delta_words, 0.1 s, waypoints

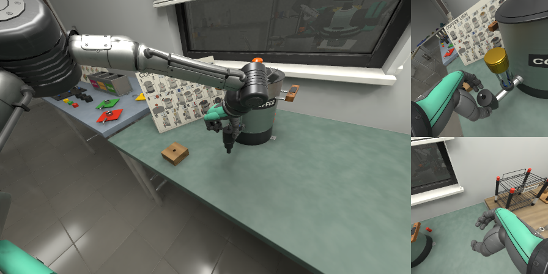R 428 89 159, -30 77 57, 93 11 35, 34, tips 15 22 124, 24 71 125, 6 72 125, -10 40 66, -21 39 60. L 35 296 383, 7 99 11, 67 4 -74, 47, tips 21 -12 125, 24 -74 125, 6 -74 125, -10 -40 66, -21 -39 60. Base. Head 20 24. Camera 1178, -6 63 77, 100 10 0

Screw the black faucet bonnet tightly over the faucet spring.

R left 1 up 1 near 1 ccw 1 tipleft 1t500500500i500500500m500500500r500500500l500500500 L right 3 near 20 tipnear 1 tipleft 1 close 7t494492500i500500500m500499500r500500499l500500500 B500500501 E500500
